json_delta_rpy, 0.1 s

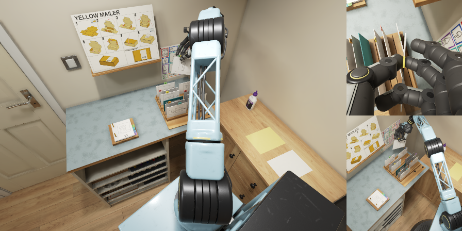R 743 -523 328, 32 51 -80, 81 -58 -4, 0, tips 0 -11 175, 30 19 178, 0 8 174, -30 -25 119. Camera 1 153 906, 51 -41 -76, -63 -78 0

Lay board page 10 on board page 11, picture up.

{"arm": {"position": {"x": -1.3, "y": 18.1, "z": -1.3}, "rotation": {"roll": 2.5, "pitch": 1.1, "yaw": -2.9}}}
